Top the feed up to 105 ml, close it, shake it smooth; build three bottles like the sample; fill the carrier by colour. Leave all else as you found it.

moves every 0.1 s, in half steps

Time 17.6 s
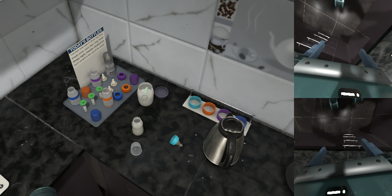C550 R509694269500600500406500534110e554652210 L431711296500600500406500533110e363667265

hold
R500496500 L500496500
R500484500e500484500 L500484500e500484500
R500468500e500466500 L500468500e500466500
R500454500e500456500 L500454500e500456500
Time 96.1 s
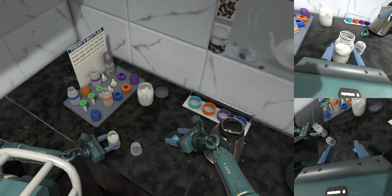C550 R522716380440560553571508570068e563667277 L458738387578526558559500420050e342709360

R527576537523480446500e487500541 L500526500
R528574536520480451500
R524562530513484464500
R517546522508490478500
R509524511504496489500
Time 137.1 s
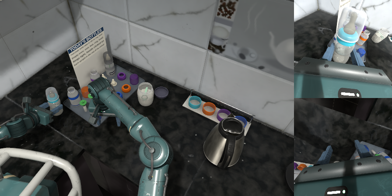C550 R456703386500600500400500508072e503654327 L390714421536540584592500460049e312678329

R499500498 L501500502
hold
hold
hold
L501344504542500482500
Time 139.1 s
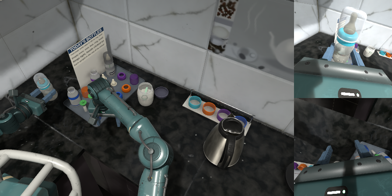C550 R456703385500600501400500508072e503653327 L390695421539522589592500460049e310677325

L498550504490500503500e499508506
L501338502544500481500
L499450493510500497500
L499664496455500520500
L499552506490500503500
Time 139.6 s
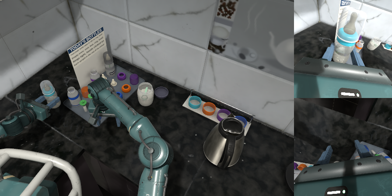C550 R456703386500600500400500508072e503653327 L390705422538531587592500460049e311678326

L501340502544500481500e492500481
L498452491510500497500e498500491
L498662494455500520500e507504522
L499552506488500504500e501502504
L501340502544500481500e492500481
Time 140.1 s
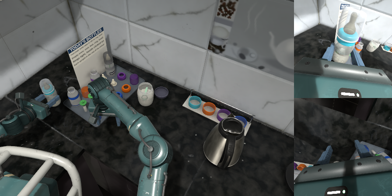C550 R456704386500600500400500508072e503653327 L390693423539519590592500460049e311678326

L501452492510500497500e498496491
L499662493456500519500e507502522
L499552506488500504500e501500504
L500340503544500481500e492500481
L499452493510500497500e497502492
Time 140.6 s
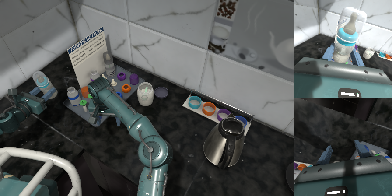C550 R456703386500600500400500508072e503653327 L390683422539510591592500460049e310678324

L499662493456500519500
L499550506488500504500
L501340502544500481500
L499452493510500497500
L499662493455500520500
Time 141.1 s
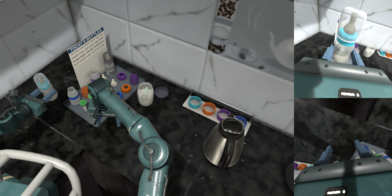C550 R456703385500600501400500508072e503653327 L390695421538522590592500461049e310677325

L498550504489500506500e498506504
L501340502544502481500
L499452493512500496500
L499664496456500519500
L499548506488500504500
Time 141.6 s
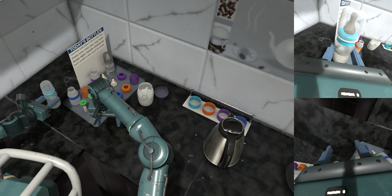C550 R456703386500600500400500508072e503653327 L390705422538531587592500460049e311677326

L500338500544500481500e492502481
L498452491510500497500e497504490
L499662496455500520500
L499550506488500504500
L503340500544500481500
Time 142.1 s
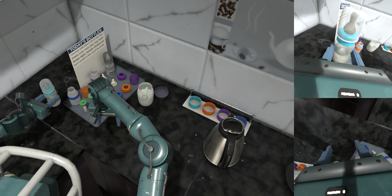C550 R456703387500600500400500508072e503653327 L390693423539519590592500460049e311678326

L501452492510500497500
L498662494456500519500
L497550505490500503500e501506504
L501338502544500481500e492506481
L501450492510500497500e495504491
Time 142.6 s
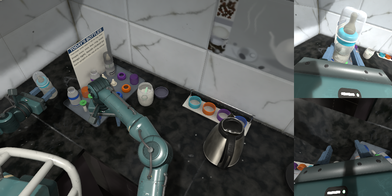C550 R456703386500600500400500508072e503653327 L390682422539510591592500460049e310677324

L499688496449500522500
R499504506 L497704502447500524500
L499584496
L501508492495500504500
hold
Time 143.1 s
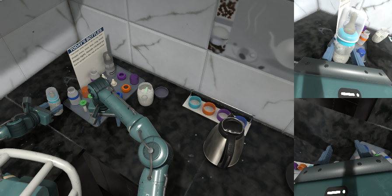C550 R456703386500600500400500508072e503653327 L390714421536541584592501460049e312678329

hold
hold
hold
hold
L500498500
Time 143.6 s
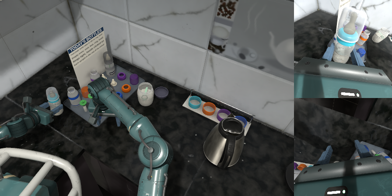C550 R456703386500600500400500508072e503653327 L390714421536541584592500460049e312678329

hold
hold
hold
L501344504542500479500
L501240504571500467500
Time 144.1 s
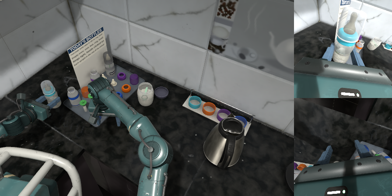C550 R456703386500600500400500508072e503653327 L390693422539520590592500461049e311677327

L499432496518500494500e494500487
L499662498456500519500e509508524
L499548506490500503500e502502506
L502340499544500481500e492500481
L501454492510500497500e498498491
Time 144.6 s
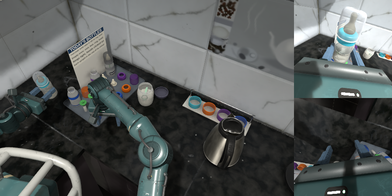C550 R456703386500600500400500508072e503653327 L390682421539510591592500460049e310677324

L499664496455500520500e509502524
L499550506488500504500e501500504
L501338502544502481500e492502481
L499452493510500497500
L498662494456500519500
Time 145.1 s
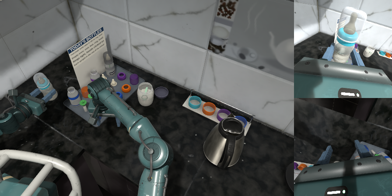C550 R456702385500600501400500508072e503653327 L390694421539522590592500460049e310677324

L498552504488500504500
L501340502544500481500
L499452493510500497500
L499662496456500519500e507506525
L499548506489500506500e499510506
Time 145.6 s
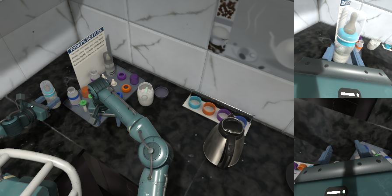C550 R456703386500600500400500508072e503653327 L390705422538531587592499460049e311677326

L501336502544500481500
L498452491510500497500
L499664493456500519500
L499552506488500504500
L501340502544500481500e492500481
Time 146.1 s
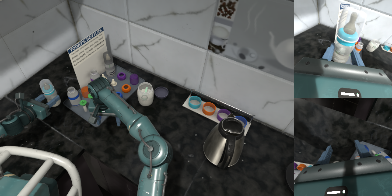C550 R456703387500600500400500508072e503653327 L390693423539519590592500460049e311677326

L499450493510500497500e498502491
L498660494456500519500e507506522
L499550506488500504500e501500504
L501340502544500481500e492498481
L501452492510500497500e498496491
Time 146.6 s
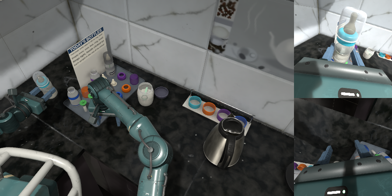C550 R456703386500600500400500508072e503653327 L390682421540510591592500460049e310677324

L498662494456500519500e507504522
L499550506489500506500
L501338502544500481500
L499452493510500497500
L498662494456500519500
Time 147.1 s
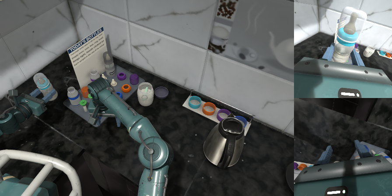C550 R456703385500600501400500508072e503653327 L390695421539522590592500460049e310676324

L499550506488500504500e501506507
L501340502544500481500e492506481
L499452493510500497500e497500490
L498664494455500520500
L498548504488500504500
